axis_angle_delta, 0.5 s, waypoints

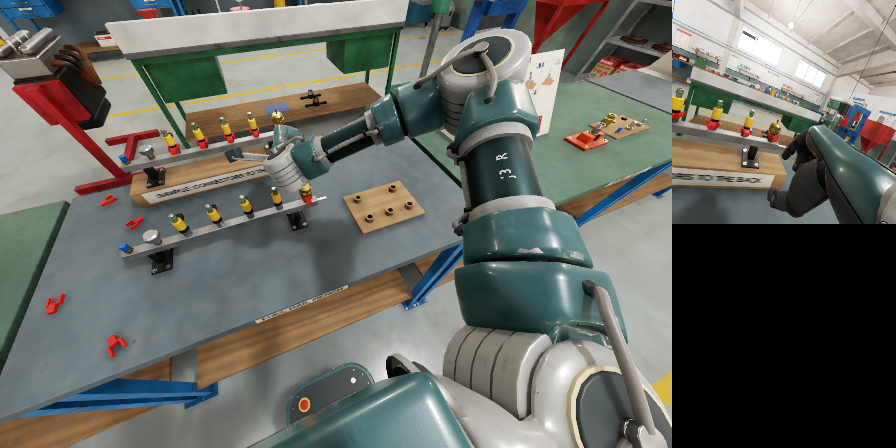R 670 -84 174, 59 8 -80, 76 -39 52, 28, tips 15 17 124, 15 77 125, 6 44 74, -10 40 66, -21 39 60. Base. Camera 123 -32 554, 55 -22 -80, -37 -93 0

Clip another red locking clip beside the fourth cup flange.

position: 0.0 0.1 0.0; gripper: 2.8; thumb: 0.0 0.0 0.0; index: 0.1 0.0 0.0; middle: 0.0 0.0 -0.1; ring: 0.0 0.0 -0.1; little: 0.0 0.0 0.0
base: 0.4 5.4 0.0
